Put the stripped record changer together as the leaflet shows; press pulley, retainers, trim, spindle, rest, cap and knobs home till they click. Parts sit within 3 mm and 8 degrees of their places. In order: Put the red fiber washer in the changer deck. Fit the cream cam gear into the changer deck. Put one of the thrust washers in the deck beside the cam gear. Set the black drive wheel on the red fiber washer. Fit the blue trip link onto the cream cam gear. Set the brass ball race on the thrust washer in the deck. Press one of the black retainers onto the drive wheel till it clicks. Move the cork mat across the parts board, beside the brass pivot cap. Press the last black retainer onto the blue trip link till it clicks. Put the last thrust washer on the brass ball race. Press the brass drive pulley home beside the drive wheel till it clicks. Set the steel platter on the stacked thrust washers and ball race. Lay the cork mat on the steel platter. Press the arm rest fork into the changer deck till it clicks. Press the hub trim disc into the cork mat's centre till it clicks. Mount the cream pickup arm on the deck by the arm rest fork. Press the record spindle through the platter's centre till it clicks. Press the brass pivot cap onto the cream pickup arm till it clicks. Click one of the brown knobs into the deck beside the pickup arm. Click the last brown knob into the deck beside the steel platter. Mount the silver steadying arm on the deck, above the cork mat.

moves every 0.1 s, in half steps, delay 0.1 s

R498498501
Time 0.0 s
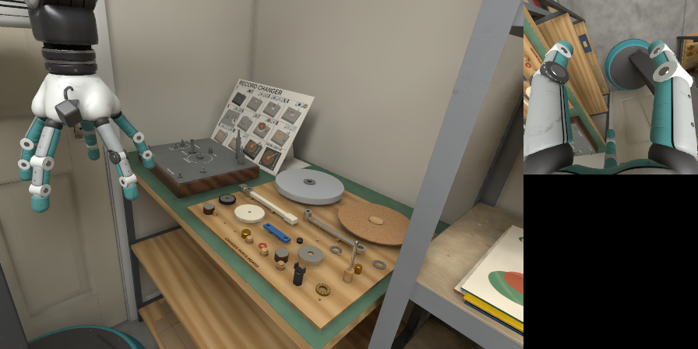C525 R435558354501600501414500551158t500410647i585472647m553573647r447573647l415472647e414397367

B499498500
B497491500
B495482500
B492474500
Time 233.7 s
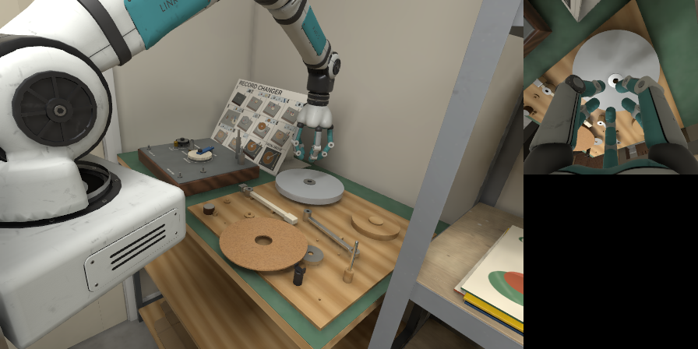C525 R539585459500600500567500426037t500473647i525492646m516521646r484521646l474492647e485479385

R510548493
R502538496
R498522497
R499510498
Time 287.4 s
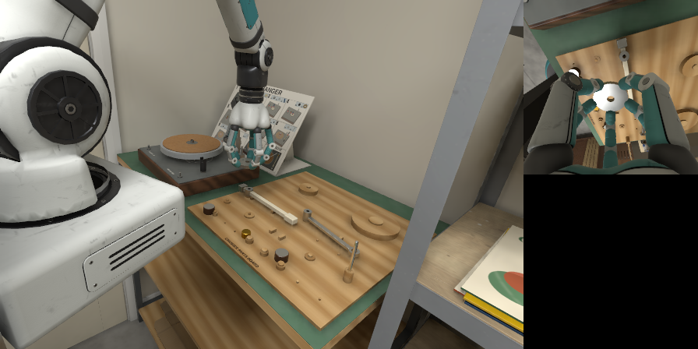C525 R489578435500600500588499452047t500469646i531490646m519525646r481526646l469490646e458448366

R435492585501504502500
R435494585
R436494587503502500500
R436494587503504500500
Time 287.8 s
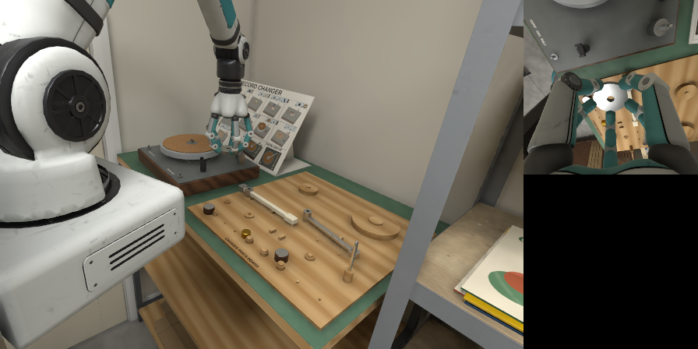C525 R475577455500600500587500450047t500469646i531490646m519525646r481526646l469490646e453453376

R436496587
R438498586500502500500
R437500584500502500500
R435500585501504502500i484504494r510489494l515504494
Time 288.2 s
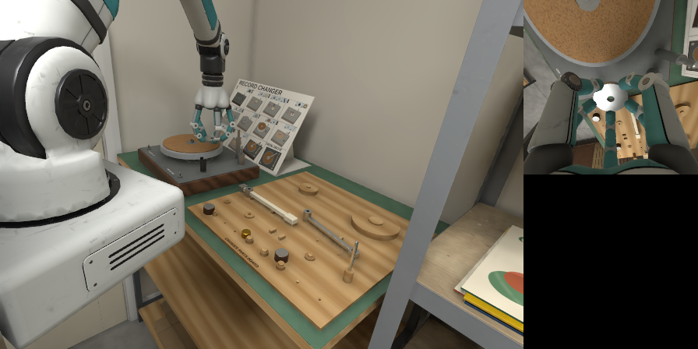C525 R461577474501600499586499448047t500469646i531490646m519525646r481526646l469490646e448462387

R435502585
R437508584503504500500
R442516578
R451522566
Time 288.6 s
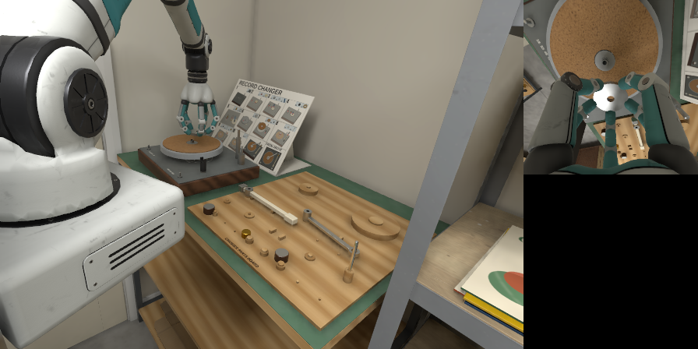C525 R446579494500600500584499446047t500469646i531489646m519525646r481526646l469490646e443475398

R472528540
R489528513
R499516498
R501506494
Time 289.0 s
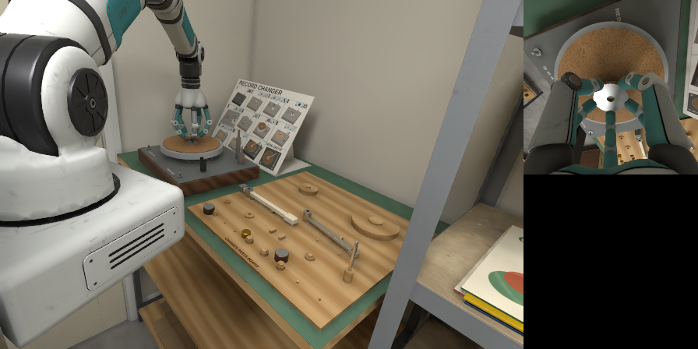C525 R443585497500600500584500446047t500469646i531489646m519525646r481526646l469490646e441483403

hold
R502498499500502500500
Rt500509497m491490495l516503493
hold
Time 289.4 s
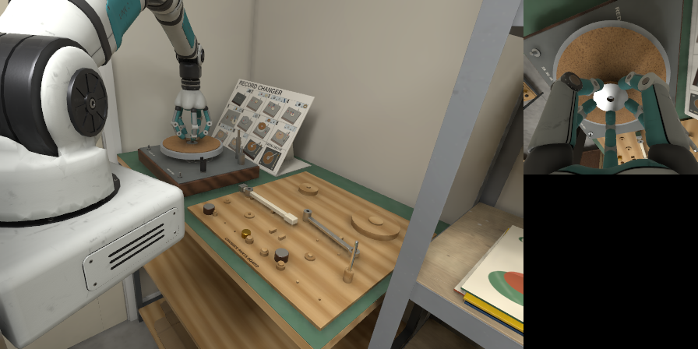C525 R443585498500600500584500445047t500469646i531489646m519525646r481526646l469490646e441483403

hold
hold
R501496494
hold
R502496496
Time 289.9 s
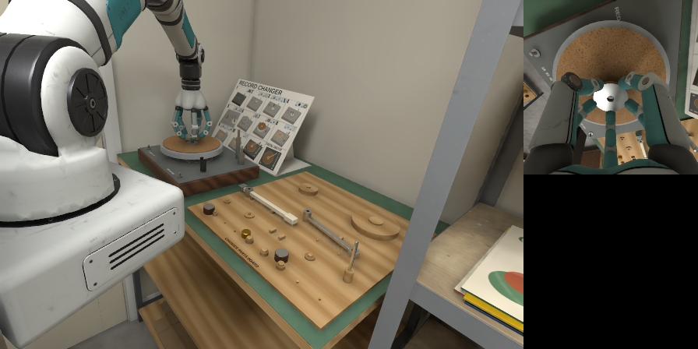C525 R443585497500600500584500445047t500469646i531489646m519525646r481526646l469490646e441483403

hold
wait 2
R500500497
R500504497
R500506497
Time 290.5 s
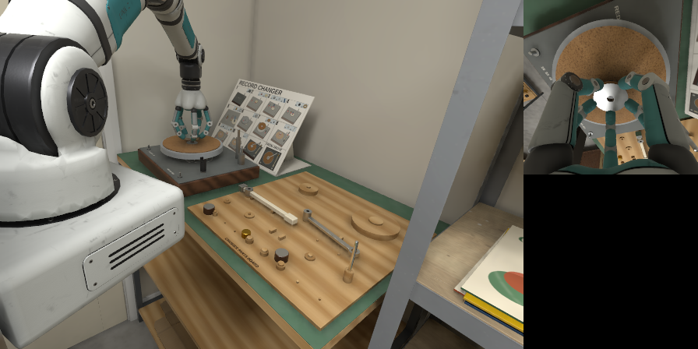C525 R443585497500600500584500445047t500469646i531489646m519525646r481526646l469490646e441483403

R500506497
R500506497
R500506497
R500506497
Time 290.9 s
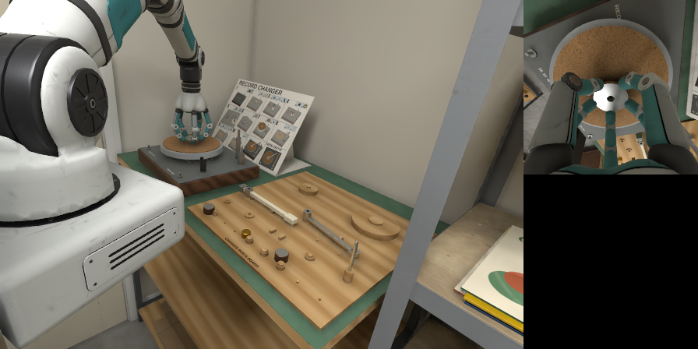C525 R443587497500600500584500445047t500469646i531489646m519525646r481526646l469490646e441484403

R502506496
hold
hold
hold
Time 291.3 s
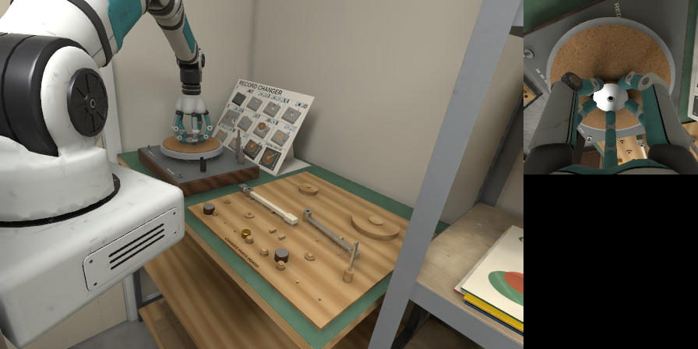C525 R444588497500600500584500445047t500469646i531489646m519525646r481526646l469490646e441484404

R500504497
R500510497
R499514496
R499518496
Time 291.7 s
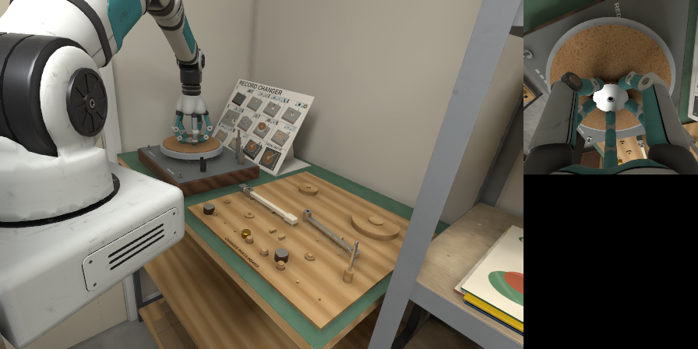C525 R444589497500600500584500445047t500469646i531489646m519525646r481526646l469490646e441485404

R500518497
hold
Ri485505494m491488494r509488494l514505494
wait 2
R499520496
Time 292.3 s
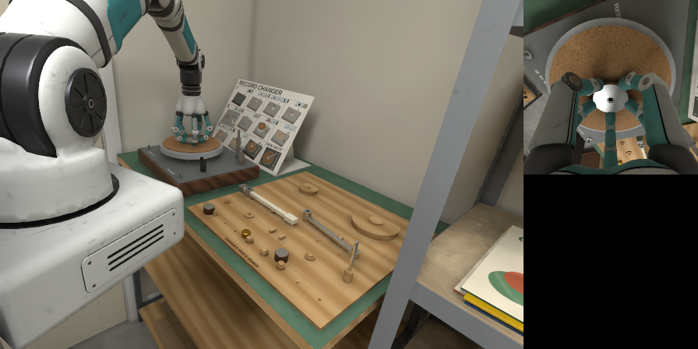C525 R444589498500600501584500445047t500469646i531490646m518525646r480526645l469491645e441485404

R501522494
R501524494
R501526494
hold
hold
hold
R501528494
R501530494
R501532494
R501534494
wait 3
R501516494t500505499i493502498m496494498r505494498l507502498
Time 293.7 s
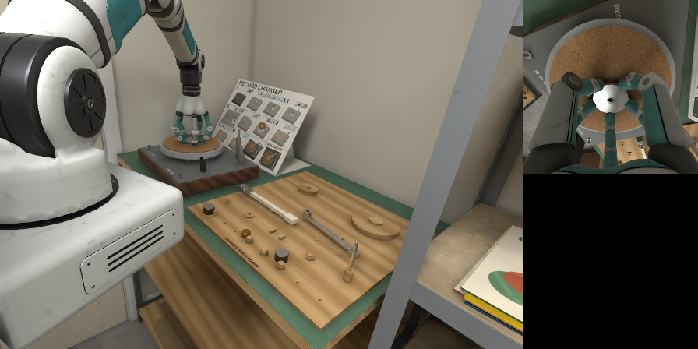C525 R444589498500600501584500445047t500470646i531490646m518525645r480526645l469491645e441486404

R501502494t500499500i499500500m500499500r500499500l501500500
R501500494i501500500m500501500r500501500l499500500
R501500494
R501494494t500499500m500501500r500501500l499500500
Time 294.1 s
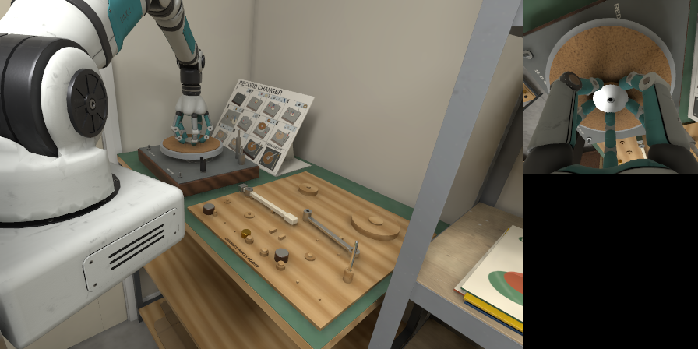C525 R444589498500600500584500445050t500468646i533490646m519527646r479527646l467490646e441485404

R501490494
R499484496
R499482496
R500486497r500499500l501500500
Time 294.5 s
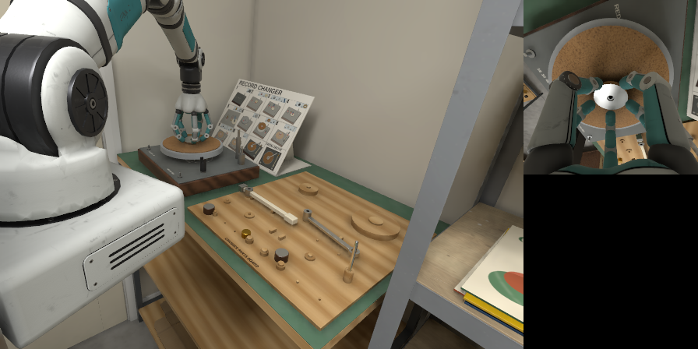C525 R443586497500600500584500445052t500467646i533490646m519527646r479528646l467490646e441483403

R500492497t500499500i500499500m501500500
Rt500498500i501499500m501501500r500500501l500499500
Rr500501501l499499501
hold
Rt500499500r500501500
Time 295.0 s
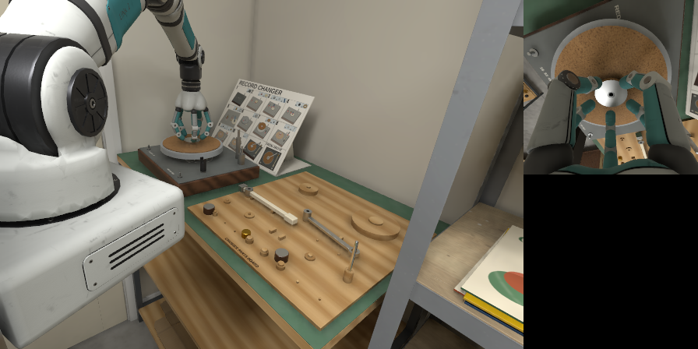C525 R443586497500600500584500445054t500465646i533489646m520528646r479528646l466489647e441483403

Rt500501500r501499500l501500500
Rt500504500i496501500m498497500r503496500l505501500
Rt500508500i493502500m496494500r505493500l508502500
Rt500510500i490503500m494492500r506491500l510503500
Rt500511500i490504500m494491500r507491500l511504500
Rt500510500i490504500m494491500r504494500l510504500
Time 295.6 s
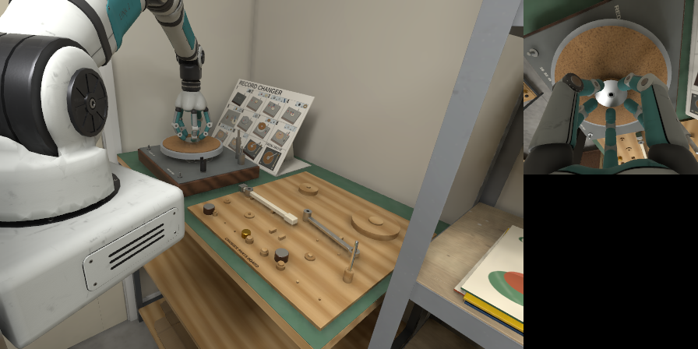C525 R443586497500600500584500445037t500474646i526491646m516522646r484521647l474491647e441483403

Rt500504501i496502501m498497501r503496500l505502500
Rt500503500i496501500m497496500r502497500l504501500
Rt500503499i496501498m497497498r503496498l505501498
Rt500508497i490503495m493491495r507491495l511503495
